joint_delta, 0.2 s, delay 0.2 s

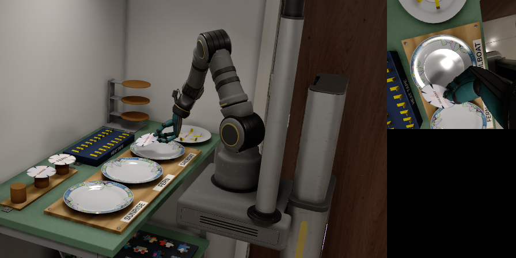R joints 26 29 -26 111 50 49 67, 421 -240 80, 77 43 -48, -42 -23 -88, 0, tips 13 32 104, 17 42 105, 3 43 105. Torso joints 540. Base. Camera -238 1326 731, 30 -89 -34, -94 -34 8

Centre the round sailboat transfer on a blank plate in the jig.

R559590489428501512456500t500504499i500499500m500500499 B500500500
